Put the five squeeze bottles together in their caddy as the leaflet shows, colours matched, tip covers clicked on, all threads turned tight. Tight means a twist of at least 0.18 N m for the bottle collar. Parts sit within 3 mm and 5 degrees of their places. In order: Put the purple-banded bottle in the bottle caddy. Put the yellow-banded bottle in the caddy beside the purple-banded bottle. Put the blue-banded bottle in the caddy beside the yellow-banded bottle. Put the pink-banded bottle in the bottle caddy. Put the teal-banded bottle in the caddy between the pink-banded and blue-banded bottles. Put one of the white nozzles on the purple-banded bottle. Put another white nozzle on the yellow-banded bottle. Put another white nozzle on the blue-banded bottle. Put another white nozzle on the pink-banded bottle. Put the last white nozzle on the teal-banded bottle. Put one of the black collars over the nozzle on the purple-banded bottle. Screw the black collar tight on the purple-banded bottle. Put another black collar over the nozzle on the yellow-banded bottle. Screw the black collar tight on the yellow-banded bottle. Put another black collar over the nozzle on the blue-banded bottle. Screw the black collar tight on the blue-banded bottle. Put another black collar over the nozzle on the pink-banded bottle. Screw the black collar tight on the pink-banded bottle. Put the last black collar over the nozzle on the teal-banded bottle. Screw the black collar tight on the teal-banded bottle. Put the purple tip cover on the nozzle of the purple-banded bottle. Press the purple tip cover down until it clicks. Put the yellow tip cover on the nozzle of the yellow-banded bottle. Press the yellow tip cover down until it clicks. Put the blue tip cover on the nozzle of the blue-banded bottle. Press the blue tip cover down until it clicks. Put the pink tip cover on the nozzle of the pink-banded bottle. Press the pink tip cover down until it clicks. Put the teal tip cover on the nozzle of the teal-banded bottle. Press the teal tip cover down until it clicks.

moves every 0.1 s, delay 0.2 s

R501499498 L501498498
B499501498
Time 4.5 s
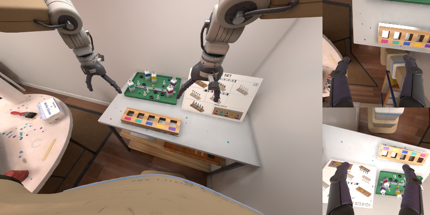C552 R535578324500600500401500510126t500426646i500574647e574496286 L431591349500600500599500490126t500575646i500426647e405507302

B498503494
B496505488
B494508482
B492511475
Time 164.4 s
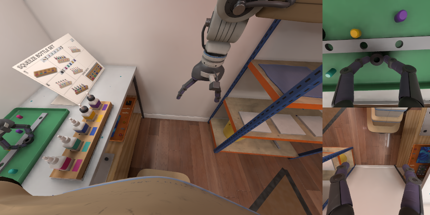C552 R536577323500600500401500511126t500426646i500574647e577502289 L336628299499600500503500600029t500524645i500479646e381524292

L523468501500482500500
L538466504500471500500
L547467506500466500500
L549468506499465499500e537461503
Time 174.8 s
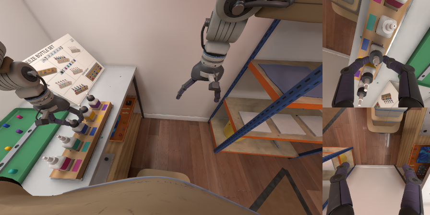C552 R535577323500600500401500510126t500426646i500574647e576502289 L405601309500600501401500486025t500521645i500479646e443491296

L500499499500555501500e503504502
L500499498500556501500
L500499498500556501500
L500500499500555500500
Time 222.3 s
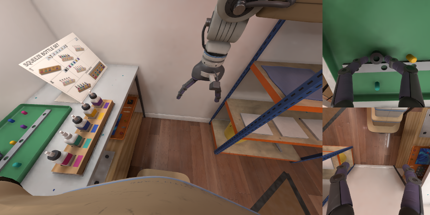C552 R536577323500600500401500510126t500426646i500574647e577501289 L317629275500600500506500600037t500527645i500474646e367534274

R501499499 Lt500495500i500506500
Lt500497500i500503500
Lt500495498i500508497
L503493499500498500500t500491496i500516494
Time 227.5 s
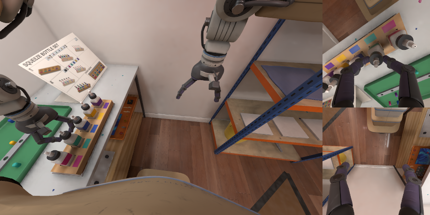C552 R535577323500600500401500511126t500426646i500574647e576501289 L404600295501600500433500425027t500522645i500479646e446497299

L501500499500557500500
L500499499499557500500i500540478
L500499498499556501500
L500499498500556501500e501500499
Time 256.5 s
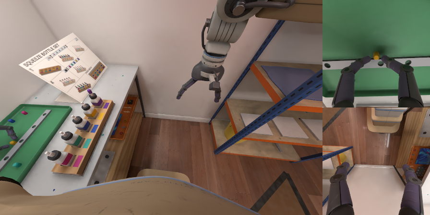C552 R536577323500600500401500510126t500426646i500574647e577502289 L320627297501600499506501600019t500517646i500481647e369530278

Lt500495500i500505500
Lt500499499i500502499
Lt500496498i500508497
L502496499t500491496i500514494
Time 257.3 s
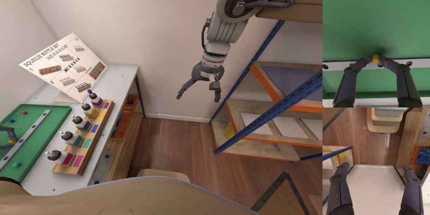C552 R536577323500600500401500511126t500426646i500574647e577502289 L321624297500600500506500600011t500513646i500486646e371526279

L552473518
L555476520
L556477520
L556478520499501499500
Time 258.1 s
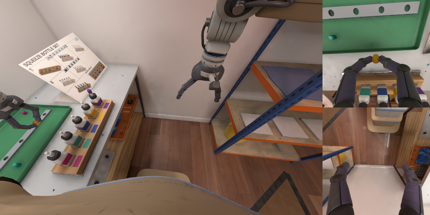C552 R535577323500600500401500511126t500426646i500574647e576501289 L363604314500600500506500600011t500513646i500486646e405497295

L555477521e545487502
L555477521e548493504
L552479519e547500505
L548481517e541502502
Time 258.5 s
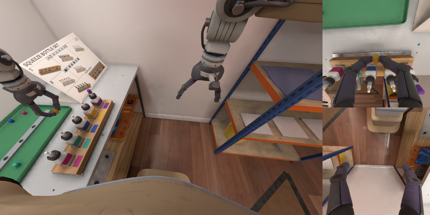C552 R535577323500600500401500510126t500426646i500574647e576501289 L384596323500600500507500600011t500513646i500486646e419491296

L539486514e531504501
L531489511500501499500e521504501
L521493507
L513496504
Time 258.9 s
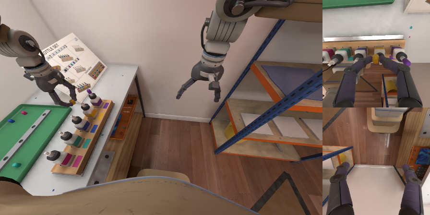C552 R535577323500600500401500511126t500426646i500574647e576501289 L402589330500600500507500600011t500513646i500486646e438490296

L506498501
hold
L501499499
hold
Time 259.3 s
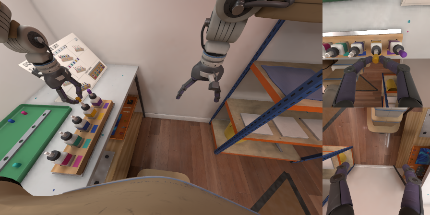C552 R535577323500600500401500510126t500426646i500574647e576501289 L407588332500600500508500600011t500513646i500486646e442491295

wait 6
L500503498
L500508499500500499500
L500510499
L500509499
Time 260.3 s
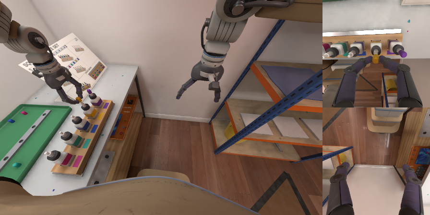C552 R535577323500600500401500511126t500426646i500574647e576501289 L407590332501600500508500600011t500513646i500486646e441492297

L501507498
L501504498
hold
hold
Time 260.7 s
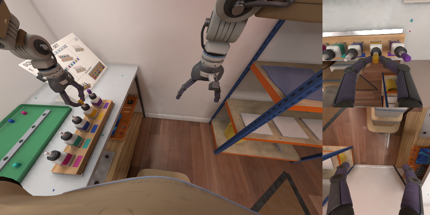C552 R535577323500600500401500511126t500426646i500574647e576501289 L407594332502600500508500600011t500513646i500486646e441494298

hold
Lt500495498i500508497
Lt500501500i500501500
Lt500502500i500498500
Lt500504500i500496500
Li500496500
hold
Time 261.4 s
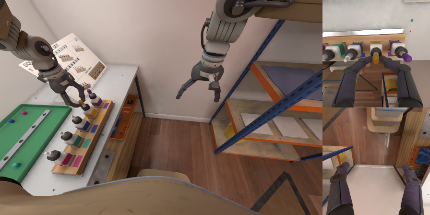C552 R535577323500600500401500511126t500426646i500574647e576501289 L407594332501600500508500600014t500515646i500485646e441494298

Lt500503500
hold
L501491499
L501479499
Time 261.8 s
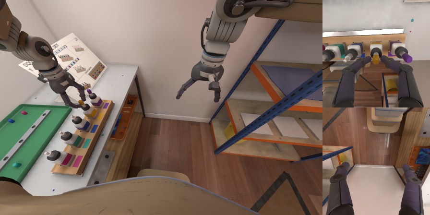C552 R535577323500600500401500510126t500426646i500574647e576501289 L407594332501600500508500600022t500519646i500481646e441494298

L501477498t500496500i500504500
L501486498500500501500
Lt500496500i500504500
L501497499t500496500i500504500
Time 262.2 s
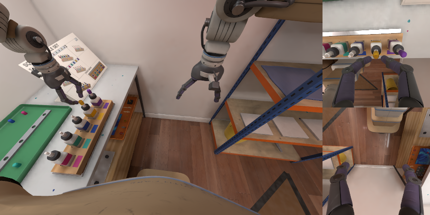C552 R535577323500600500401500511126t500426646i500574647e576501289 L407587332501600500508500600017t500517646i500483646e442490295

L501499498t500496500i500504500
L501501498t500496500i500504500
L500503498t500496500i500505500
L500506498t500496500i500505500
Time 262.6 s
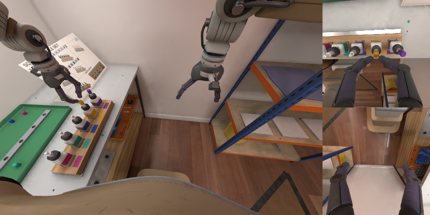C552 R535577323500600500401500511126t500426646i500574647e576501289 L407587332501600500508500600009t500513646i500487646e442490295

L501508498t500496500i500505500
L501508499t500496500i500505500
L501508499t500496501i500500499
Lt500499500i500504499
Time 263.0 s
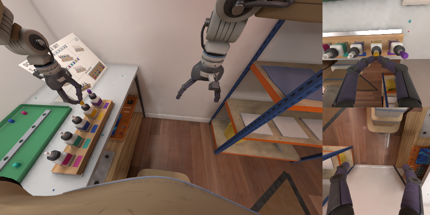C552 R535577323500600500401500511126t500426646i500574647e576501289 L407590332500600500508500600002t500509646i500490647e442492296

Lt500496498i500510496
hold
hold
hold
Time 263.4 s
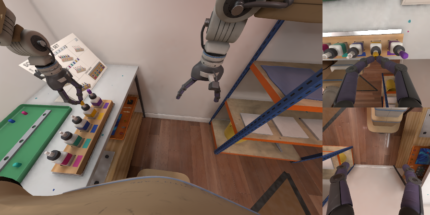C552 R535577323500600500401500511126t500426646i500574647e575502289 L406590333500600500508500600002t500507645i500489647e442492297

hold
L498491497500500501500t500498499i500509497
L492479497501501502500t500503500i500503498
L474485497502502505500t500512501i500491500
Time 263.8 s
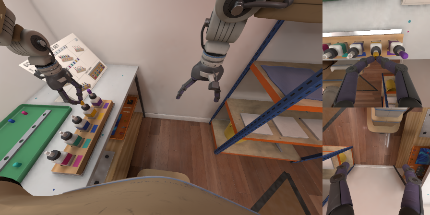C552 R535577323500600500401500511126t500426646i500574647e576501289 L406589332500600500508500600000t500507645i500492646e442492296

L457501496502503508500t500514501i500485501e486506508
L448513496503503509500t500511501
L445517497503503510500
L444518497503503510500
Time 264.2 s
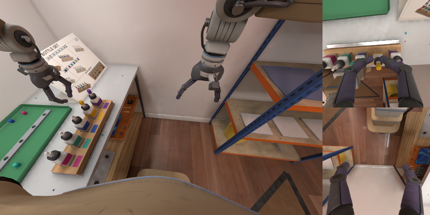C552 R535577323500600500401500511126t500426646i500574647e576501289 L390588331490599503512498599022t500520646i500482646e438493298

L445518496503503510500
L444518496503503510500
L445517496503503511500
L445518496503503511500e471525509
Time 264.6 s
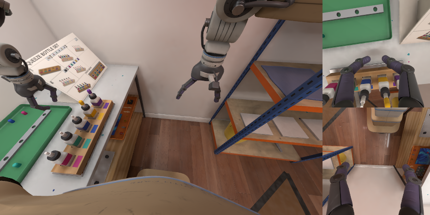C552 R535577323500600500401500511126t500426646i500574647e576501289 L366597330477597507517496599027t500522646i500479646e427502304

L446517497503503510500e468525506
L446517497502503510500e468527504
L444518496502503511500
L446518497503503511500
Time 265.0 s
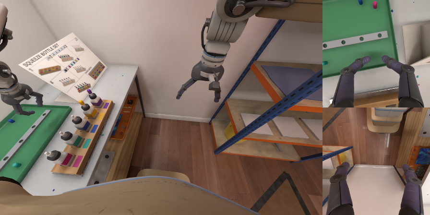C552 R535577323500600500401500511126t500426646i500574647e576501289 L342605329464593511521497598027t500522646i500478646e414512307

L445518497503504511500
L445518497503504510500
L445518497503503510500
L448516497502502510500
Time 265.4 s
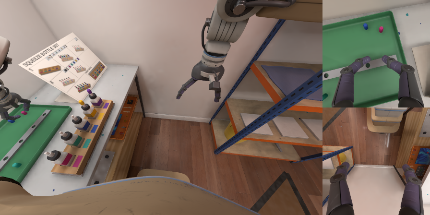C552 R535577323500600500401500511126t500426646i500574647e577501289 L321612328453587514526498597027t500522646i500478646e403522306

L453515498502503510500
L461512498502502508500
L471508498502502506500
L482504498502501505500
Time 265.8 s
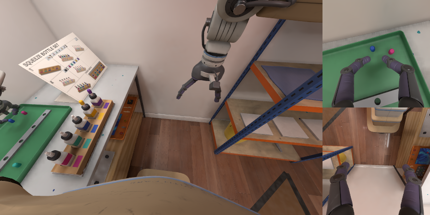C552 R536577323500600500401500510126t500426646i500574647e577501289 L297621327442580518530500596027t500522646i500478646e386541297

L490502499502501503500
L496500499
L499498499
hold
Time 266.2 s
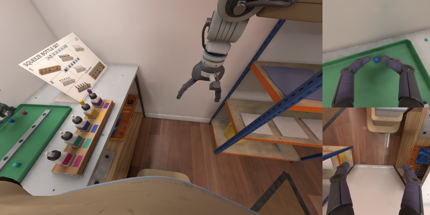C552 R536577323500600500401500510126t500426646i500574647e577501289 L291623327439577519531500595027t500522646i500478646e382546293

hold
L502498498
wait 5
L503497499
hold
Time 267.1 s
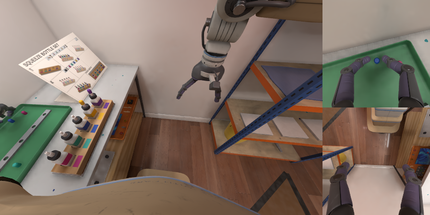C552 R536577323500600500401500511126t500426646i500574647e577501289 L290623327439577520531500595027t500522646i500478646e381546292

hold
hold
L502505498500500501500
L502512498t500495500i500505500
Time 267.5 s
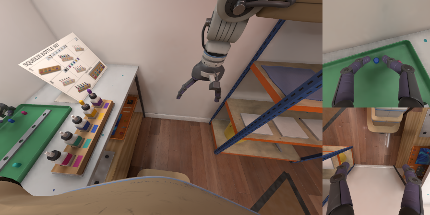C552 R536577323500600500401500511126t500426646i500574647e577501289 L291622328439577520531500595027t500522646i500478646e381546293

L501513499
L501511498t500495500
L502505498t500495500i500505500
Lt500495500i500505500
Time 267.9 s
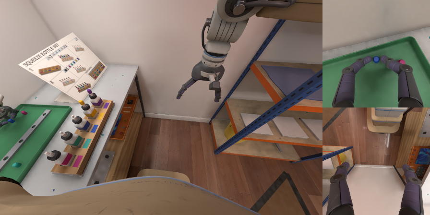C552 R536577323500600500401500510126t500426646i500574647e577501289 L290629328439576520531500595018t500517646i500483646e380551290

Lt500495500
Lt500498499i500503499
L503496498t500494497i500509496
L505487498500498499500t500491495i500516493
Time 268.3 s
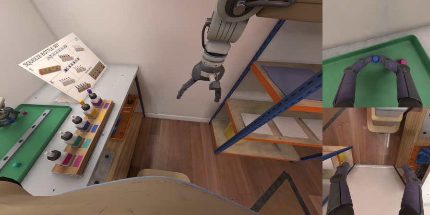C552 R536577323500600500401500511126t500426646i500574647e577501289 L290629328439576520531500595013t500514647i500484647e380552290

L511476498500495498500t500490495i500516493
L528473496501489495500t500490496
L544475494501484493500
L554477494501480492500
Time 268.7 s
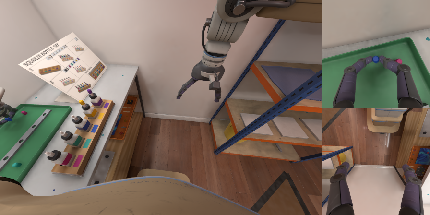C552 R536577323500600500401500511126t500426646i500574647e577501289 L294623327439578517526499597011t500513645i500486646e383547294

L557479493500479492500
L557480493499478493500
L557481493499478494500
L558481493498478494500
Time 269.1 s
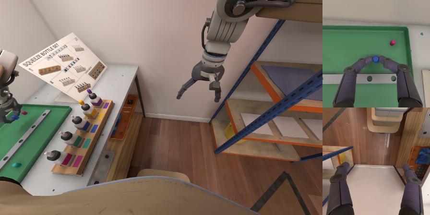C552 R535577323500600500401500511126t500426646i500574647e577501289 L316614325446584503498495600011t500513645i500486646e400531306

L557481493498478495500
L557481493497477496500
L557481493497477497500e528479498
L557482493496477499500e526480496
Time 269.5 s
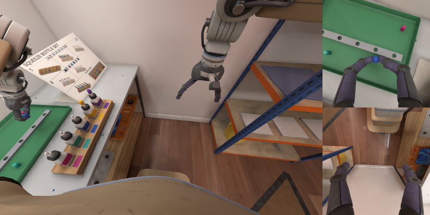C552 R535577323500600500401500511126t500426646i500574647e576501289 L343606321455588483463498593011t500513645i500486646e420516309

L558481493496477499500
L557481494496478500500
L556482494495478501500e525493496
L557482493494478502500e523496497
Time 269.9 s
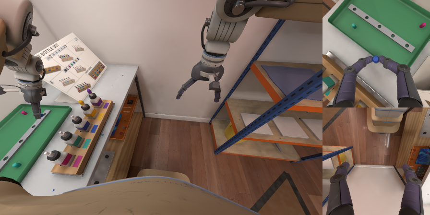C552 R535577323500600500401500511126t500426646i500574647e576501289 L364599319462587468438501578011t500513645i500486646e430509307

L556482493494478503500e517495496
L553483494494480504500e511494495
L549485494494482504500e505496497
L542488495495484503500e500498499
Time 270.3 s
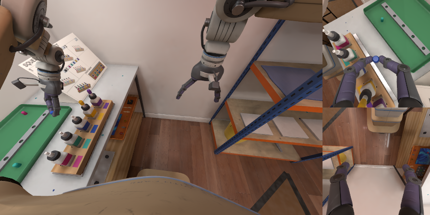C552 R535577323500600500401500511126t500426646i500574647e576501289 L387592316471583452417502555010t500513645i500486646e441505305

L533492495495487503500e495500501
L521496496496491502500e493501502
L513498497498495501500e493501502
L507499498499497500500e494502502
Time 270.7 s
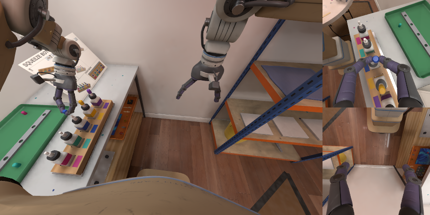C552 R535577323500600500401500510126t500426646i500574647e576501289 L404588314477577441407500536010t500513645i500486646e443503303

hold
L502498498
hold
hold
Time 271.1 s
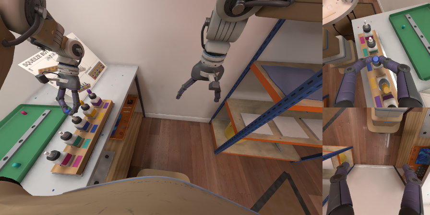C552 R535577323500600500401500510126t500426646i500574647e576501289 L406588314479577439406500533010t500513645i500486646e442502303

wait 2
L500499498
L499500498
hold
L500499499
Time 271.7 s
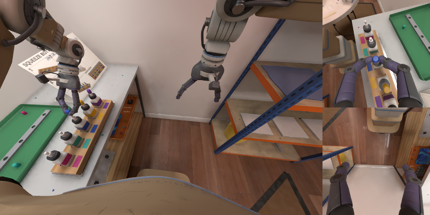C552 R535577323500600500401500511126t500426646i500574647e576501289 L406588314479577439406501533010t500513645i500486646e442502303

hold
hold
L500503498
L499507497
L500509497
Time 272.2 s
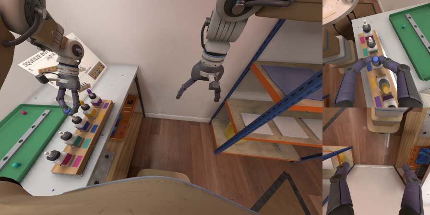C552 R535577323500600500401500511126t500426646i500574647e576501289 L406588314479577439406501533010t500513645i500486646e442503304

L501510498
L501508499e500511506
L500504498e500510505
hold
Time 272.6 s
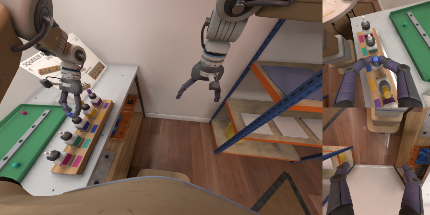C552 R535577323500600500401500510126t500426646i500574647e576501289 L406593314479577439406501533010t500513645i500486646e442507306

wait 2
Lt500493497i500512495
Lt500498499i500504499
Lt500501500i500499500
Lt500503500i500497500
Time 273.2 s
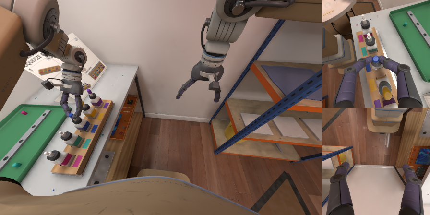C552 R535577323500600500401500511126t500426646i500574647e576501289 L405594314479577439406500534011t500513645i500486646e443508306

Lt500504500i500496500
hold
Lt500503500
hold
L501496499t500502500i500499500
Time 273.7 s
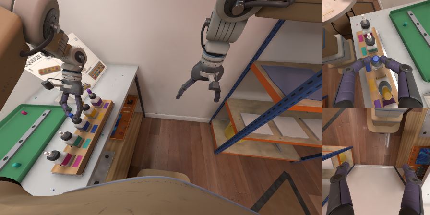C552 R535577323500600500401500511126t500426646i500574647e576501289 L405594314479577439406501533019t500518646i500482646e443508306

L501486499
L501477498502500500500t500496500i500504500
L500481496512500496500
L500489495523500492500
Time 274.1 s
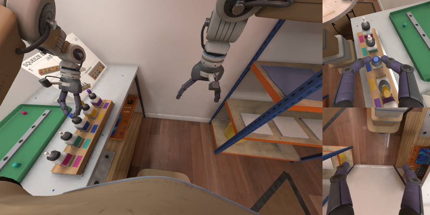C552 R535577323500600500401500510126t500426646i500574647e576501289 L406590314479577440406500533022t500520646i500481646e443506305

L500494495529500490500t500496500i500504500
L500496495529500490500t500496500i500504500
L500497496529500490500t500496500i500504500
L499497496528500490500t500496500i500504500
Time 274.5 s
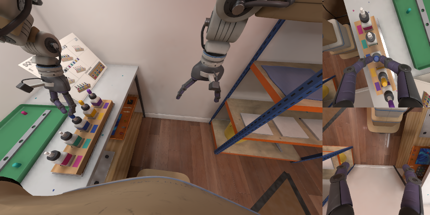C552 R535577323500600500401500511126t500426646i500574647e576501289 L405587313489594469406500533012t500514646i500486646e449495297

L499499497518500494500t500496500i500504500
L500502498t500496500i500504500
L501505499t500496500i500504500
L501507499t500496500i500504500
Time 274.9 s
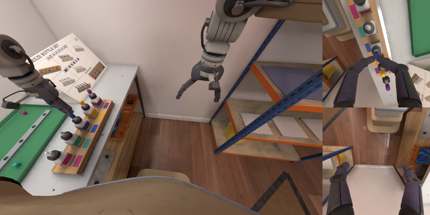C552 R535577323500600500401500510126t500426646i500574647e576501289 L405587313500600500406500534002t500509646i500490646e449487291

L501508499t500499500i500502500
L501509498t500496498i500507497
L501509498i500509496
hold
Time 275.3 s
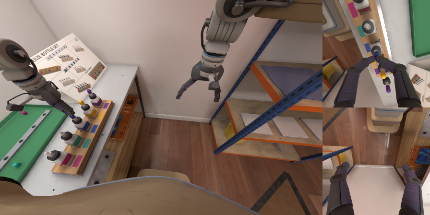C552 R535577323500600500401500510126t500426646i500574647e575501289 L405590314499600500406499534000t500507645i500492647e448489293

L500508499
hold
L500505498i500508497
L498491498500502500500t500501500i500503499
